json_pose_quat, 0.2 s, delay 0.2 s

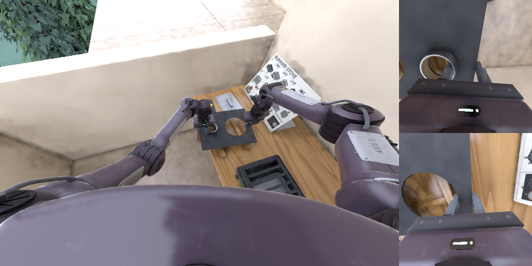R 598 -279 67, 8 2 -100, 20 -98 0, 31. L 541 0 62, 0 1 -100, -19 98 1, 48. Base. Camera 128 1 755, 50 2 -87, 4 -100 0
{"right": {"position": [0.598, -0.279, 0.067], "rotation": [0.004, -0.994, -0.103, -0.040], "gripper": 0.031}, "left": {"position": [0.541, 0.000, 0.062], "rotation": [0.002, 0.097, -0.995, -0.004], "gripper": 0.048}, "base": [0.000, 0.000, 0.000]}

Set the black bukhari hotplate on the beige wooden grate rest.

{"right": {"position": [0.591, -0.288, 0.057], "rotation": [0.001, -0.987, -0.156, -0.028], "gripper": 0.019}, "left": {"position": [0.503, -0.015, 0.051], "rotation": [0.022, 0.151, -0.988, 0.000], "gripper": 0.038}}
